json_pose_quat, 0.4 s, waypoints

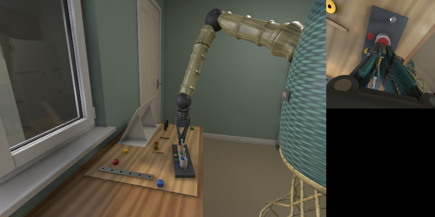R 586 -302 119, 1 0 -100, -91 -41 -1, 9. Base. Camera 332 539 563, 39 -88 -28, -91 -41 1
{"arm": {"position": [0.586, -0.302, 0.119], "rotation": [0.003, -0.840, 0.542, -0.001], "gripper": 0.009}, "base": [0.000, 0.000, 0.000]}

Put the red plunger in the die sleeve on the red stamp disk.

{"arm": {"position": [0.586, -0.302, 0.117], "rotation": [0.003, -0.840, 0.542, -0.002], "gripper": 0.000}}
